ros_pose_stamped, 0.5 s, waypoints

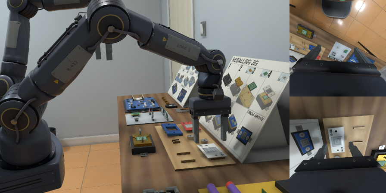R 541 -398 55, -1 -1 -100, -93 36 1, 72. L 396 47 294, 0 0 -100, 0 100 0, 110. Camera -1 -1025 349, 46 87 -19, 88 -48 -6
right_pose: {position: {x: 0.5414, y: -0.3985, z: 0.0552}, orientation: {x: 0.565, y: -0.825, z: -0.001, w: 0.006}}
right_gripper: {position: 0.0717}
left_pose: {position: {x: 0.3964, y: 0.0469, z: 0.2938}, orientation: {x: 0.000, y: -1.000, z: -0.001, w: 0.001}}
left_gripper: {position: 0.1100}

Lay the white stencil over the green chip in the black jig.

right_pose: {position: {x: 0.5430, y: -0.4013, z: 0.0242}, orientation: {x: 0.567, y: -0.824, z: -0.001, w: 0.001}}
left_pose: {position: {x: 0.3962, y: 0.0472, z: 0.2939}, orientation: {x: 0.000, y: -1.000, z: 0.000, w: 0.001}}
